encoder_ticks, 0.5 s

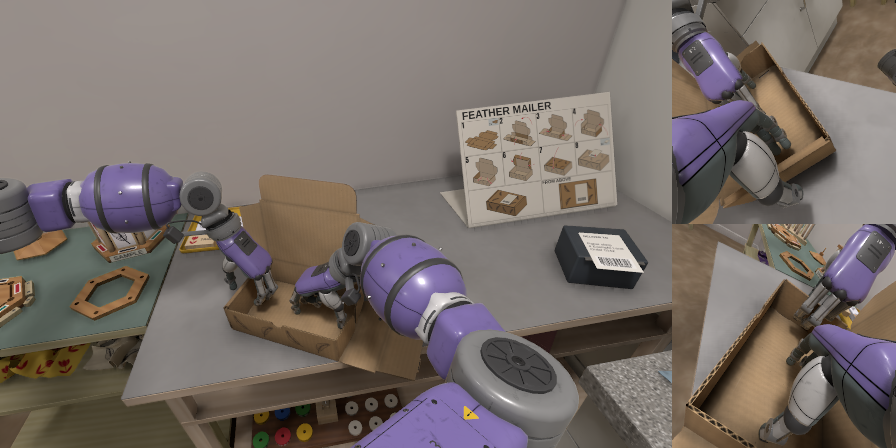R joints 103 35 -82 82 103 -58 -52, 547 -59 16, 0 0 -100, 3 100 0, 56, tips 15 0 124, 15 98 124, 6 44 74, -10 40 66. L joints 118 35 -95 87 99 -66 -41, 534 94 51, 0 28 -96, -1 96 28, 47, tips 15 -15 125, 24 -77 125, 6 -78 126, -10 -40 67. Torso joints 333. Base. Camera 146 -297 558, 75 34 -57, 37 -93 -7
3218,2451,1118,2977,3216,1386,1459,56,15,0,124,15,98,124,6,44,74,-10,40,66,3385,2450,971,3043,3180,1302,1582,47,15,-15,125,24,-77,125,6,-78,126,-10,-40,67,333,0,0,2048

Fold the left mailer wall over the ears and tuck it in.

3217,2441,1106,2968,3200,1384,1467,50,15,3,124,15,91,126,6,44,74,-10,40,66,3384,2469,994,3044,3207,1300,1560,47,15,-16,125,24,-78,126,6,-78,125,-10,-40,67,333,0,0,2048
